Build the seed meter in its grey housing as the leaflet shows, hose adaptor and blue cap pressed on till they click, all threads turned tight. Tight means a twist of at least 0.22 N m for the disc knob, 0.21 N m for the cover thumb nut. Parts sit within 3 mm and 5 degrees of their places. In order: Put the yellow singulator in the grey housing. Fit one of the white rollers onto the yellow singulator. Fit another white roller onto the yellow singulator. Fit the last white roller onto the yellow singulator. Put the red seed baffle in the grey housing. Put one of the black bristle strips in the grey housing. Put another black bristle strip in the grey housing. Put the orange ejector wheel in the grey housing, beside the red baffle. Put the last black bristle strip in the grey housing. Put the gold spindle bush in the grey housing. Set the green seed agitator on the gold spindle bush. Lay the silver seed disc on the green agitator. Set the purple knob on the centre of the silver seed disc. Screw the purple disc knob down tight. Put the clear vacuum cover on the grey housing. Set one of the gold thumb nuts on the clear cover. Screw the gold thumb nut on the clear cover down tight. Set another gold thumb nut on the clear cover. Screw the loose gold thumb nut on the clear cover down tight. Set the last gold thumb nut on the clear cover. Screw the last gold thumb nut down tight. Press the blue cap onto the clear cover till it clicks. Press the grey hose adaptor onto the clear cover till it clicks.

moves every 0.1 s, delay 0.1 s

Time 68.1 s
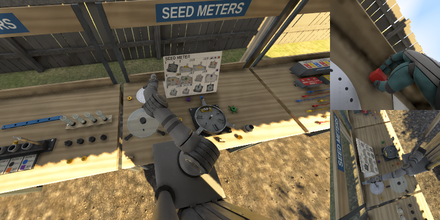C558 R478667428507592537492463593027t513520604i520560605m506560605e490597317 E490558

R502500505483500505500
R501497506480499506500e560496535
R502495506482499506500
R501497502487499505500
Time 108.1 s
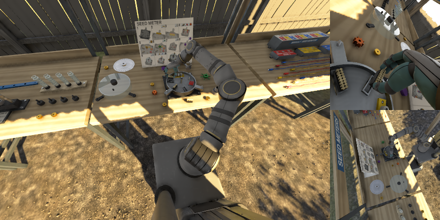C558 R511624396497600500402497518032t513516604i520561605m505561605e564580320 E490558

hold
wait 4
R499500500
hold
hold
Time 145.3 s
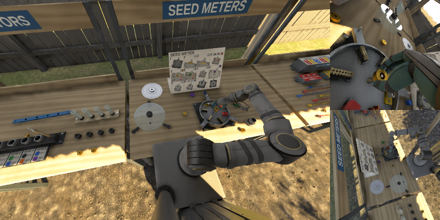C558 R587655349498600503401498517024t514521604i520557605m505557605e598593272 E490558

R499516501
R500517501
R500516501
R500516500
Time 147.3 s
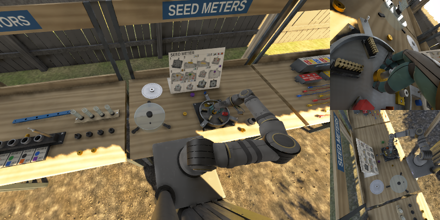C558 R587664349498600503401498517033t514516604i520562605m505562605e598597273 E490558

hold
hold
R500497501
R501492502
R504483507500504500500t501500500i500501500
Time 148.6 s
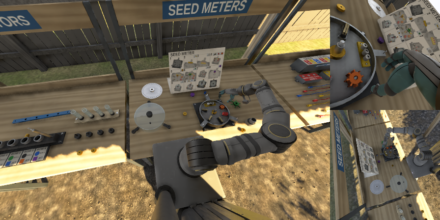C558 R610653371499600502437497577047t513509604i520569605m505570605e596594282 E490558

R572524503501546500500
R559522497501537500500
R543517495500526500500
R523510497500514499500
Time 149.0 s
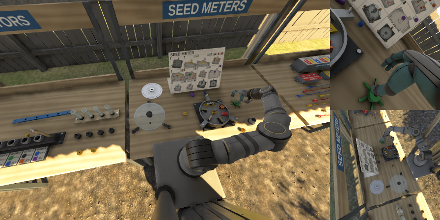C558 R631659373499600503479497598047t513509604i520569605m505570605e596596283 E490558

hold
hold
hold
hold
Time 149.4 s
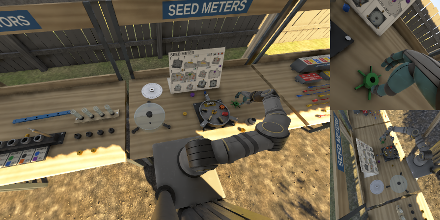C558 R637661372500600503491497600047t513509604i520569605m505570605e597597283 E490558

R499507499500499500500
R498513499
R498519498
R499519500500499500500t500502500i500498500m500498500
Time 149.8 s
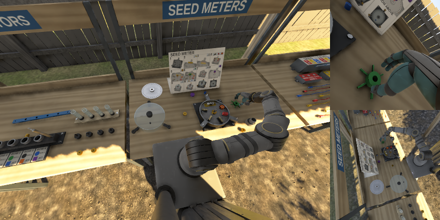C558 R636665371500600503490497599047t513509604i520569605m505570605e597599283 E490558

R499516500t500506500
R499510501t500501500
R500505500
hold
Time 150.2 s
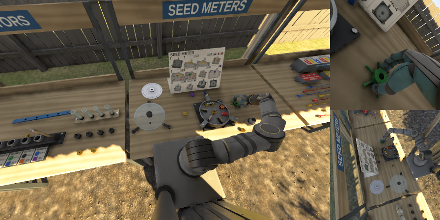C558 R636669371500600503490497599043t513512604i520567605m505568605e597602284 E490558

Rt500499500
Rt500503500i500497500m500497500
Rt500505500i500495500m500495500
Ri500495500
Rt500504500i500495500m500495500
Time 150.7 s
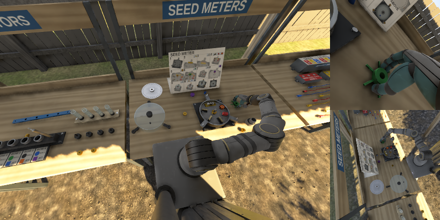C558 R636670371500600503490497599039t513513604i520565605m505565605e597602284 E490558

Rt500504500i500495500m500495500
Rt500504500i500495500m500495500
Rt500499500i500501500m500495500
Ri500501500m500495500
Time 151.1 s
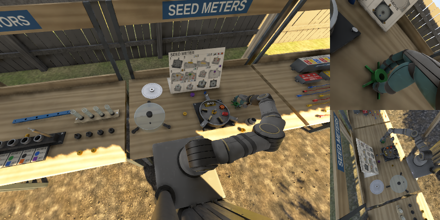C558 R636670371500600503490497599032t513516605i520560605m505561605e597602284 E490558

Rm500494500
Rt500503500i500499500m500499500
Rt500510498i500496499m500498498
Rt501516497i499493499m500495498
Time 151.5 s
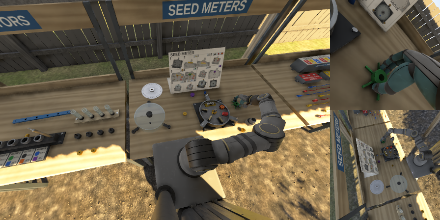C558 R636670371500600503490497599032t513514605i520561605m506557606e597602284 E490558

Rt501518496i499491498m499492497
Rm499491497
Rm499490496
hold
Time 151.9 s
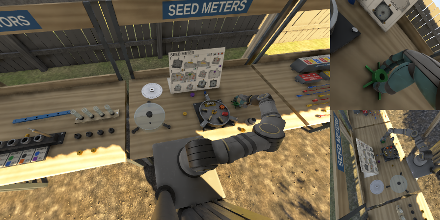C558 R636670371500600503490497599029t512517604i519559605m506559606e597602284 E490558

hold
R492495498500496500500
R483488494500490500500
R467476486500479500500e503487478
R454465480500470500500e502482473
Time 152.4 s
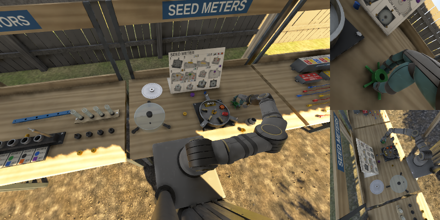C558 R633668370500600503483497598029t512517604i519559605m506558605e597601282 E490558

R443457475500463500500e500478470
R437453472499459500500e498477474
R434457471499457500500
R434466471499457501500
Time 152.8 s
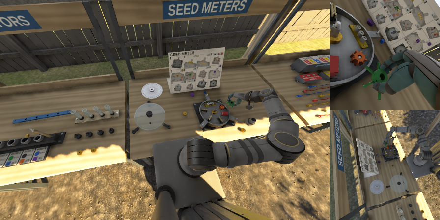C558 R614653362499600503444497583029t512517604i519559605m506558605e597593273 E490558

R436479472499458501500
R440491475499461501500
R452502480499469501500
R467508486499478501500
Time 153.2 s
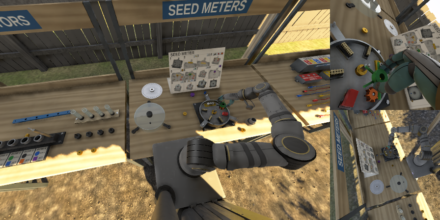C558 R591647351498600502410497543029t512517604i519559605m506558605e596588268 E490558

R482507493
R492504497500495501500
hold
hold
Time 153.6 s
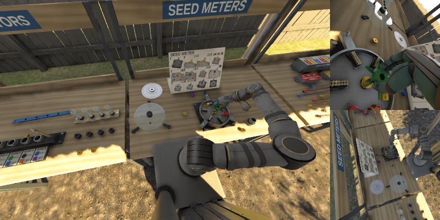C558 R587649349497600501406497534029t512517604i519559605m506558605e596589268 E490558

hold
R499504501499501502500
R499508502498501503500
R499512502
R500512501499501501500
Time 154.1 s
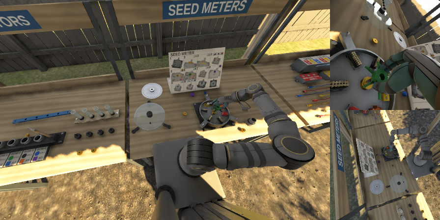C558 R586650349494600500406495535029t512517604i519559605m506558605e597591269 E490558

R500511500e502508499
R500509500
R500510501
R500512501
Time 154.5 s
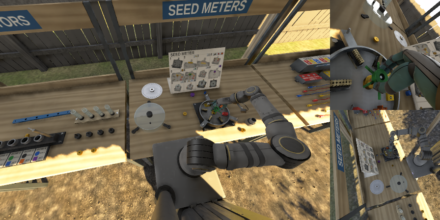C558 R586654349494600500407494535029t512517604i519559605m506558605e597593269 E490558

R499514501
R499515500
R499512501t502516496m498489496
R500508501
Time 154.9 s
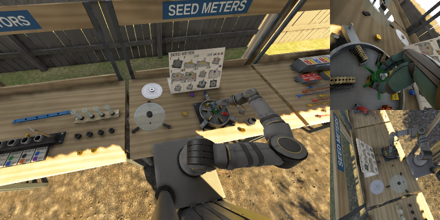C558 R586659349494600500407494535029t512517604i519559605m506558605e598595269 E490558

R500504501
hold
hold
Rt501508499i501496500m499495499
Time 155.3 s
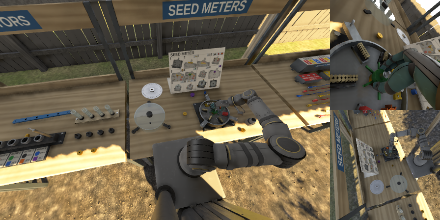C558 R586660349494600500407494535029t513517604i519559605m506558605e598596270 E490558

Rt500500501i501500500m500500501
Rt500499500i500501500m500501500
Rt500499500i500502500m500502500
Rt500498500i499503500m500503500
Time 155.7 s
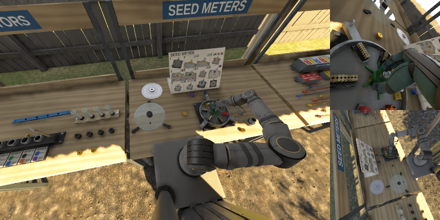C558 R586660349494600500407494535031t513515605i519560605m506559606e598596269 E490558

Rt500498500i500503500m500503500
Rt500496500i500505500m500504500
Rt500498500i500503500
Ri501502500m500504500
Ri501501500
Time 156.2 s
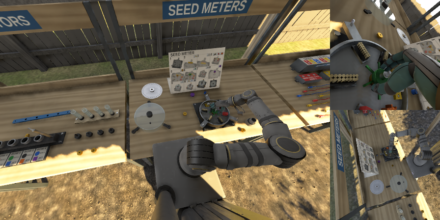C558 R586661349494600500407494535040t513512605i519565605m506564606e598596269 E490558

R500495500i501501500
R500488500
R496476502t500496500i500505500m500505500
R490464505t500494500i500507500m500507500
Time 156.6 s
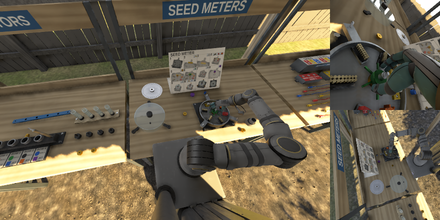C558 R586657349494600500407495535043t513512605i520567605m506567606e598594269 E490558

R477461512500502500500
R461469520500503500500e495483508
R446482528500505500500e496488515
R436492533500505500500
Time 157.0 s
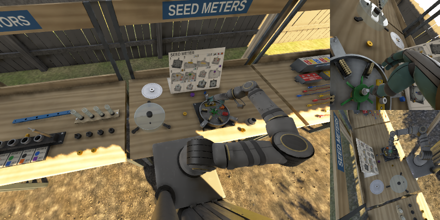C558 R578646354494600500407495537053t513507605i520572605m506573606e596588270 E490558

R431498535501506499500
R428500535501506499500
R428500536501506500500
R428500536501506500500
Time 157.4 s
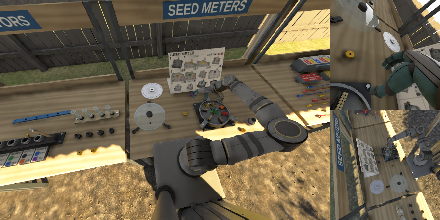C558 R551645367496600500410496544054t513506605i520572605m506573606e593583283 E490558

R429500536501506500500
R428500536501506500500
R429500536500506500500
R429500536500506500500
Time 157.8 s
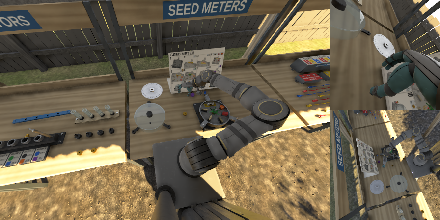C558 R527646379496600500414496551054t513506605i520572605m506573606e584578300 E490558

R429500536501507500500e456493547
R428500536501507500500e452497545
R428503536501506499500
R429508536501506499500
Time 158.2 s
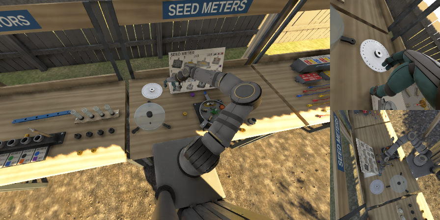C558 R506646390496600500417497556054t513506605i520572605m506573606e572576312 E490558

R431520536501506499500
R433535535501506500500
R443542529501505500500
R457538522501504500500
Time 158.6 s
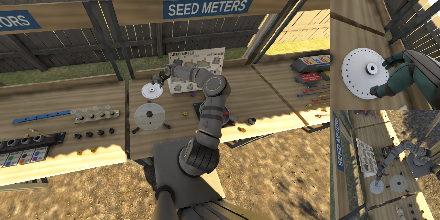C558 R480655403497600500422498562054t513506605i520572605m506573606e547583329 E490558

R475526513
R489513507
hold
hold
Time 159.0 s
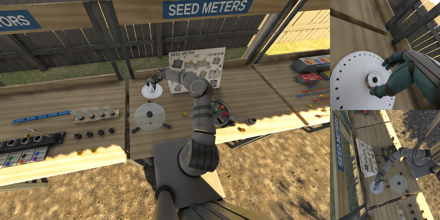C558 R473662406498600501423498564054t513506605i520572605m506573606e540589332 E490558

hold
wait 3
R502499500
hold
hold
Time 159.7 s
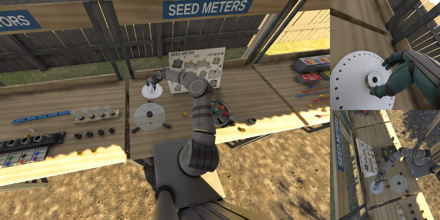C558 R473662406498600501423497564054t513506605i520572605m506573606e540589332 E490558

hold
R501507501
R501514501
R501519501500500499500
R500519501t500503500i500497500m500497500
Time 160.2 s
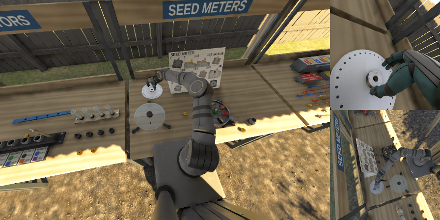C558 R474664407498600501423497564054t513506605i520572605m506573606e540590332 E490558

R500515500t500505500i500498500m500498499
R500510500t500514499i500494500m499494499
R501504500t500504500i500498500m500498500
Rt500497500i501500500
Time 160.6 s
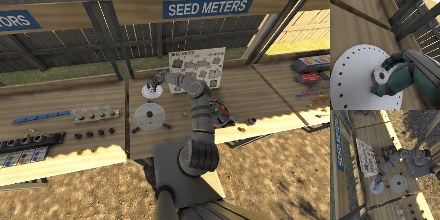C558 R473670407499600501423498564045t513512604i520570605m506570605e539593333 E490558

Rt500493500i500502500m500501500
Rt500503500i500495500m500495500
Rt500504500i500495500
Ri500495500m500495500
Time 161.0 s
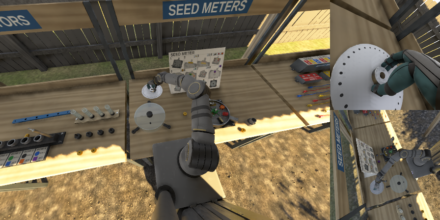C558 R474670407499600501423498564042t513512604i520567605m506567605e539593333 E490558

Rt500504500i500495500m500495500
Rt500504500i500495500m500499500
Rt500504500i500500499
Rt500504500i500501500m500501500
Rt500505500
hold
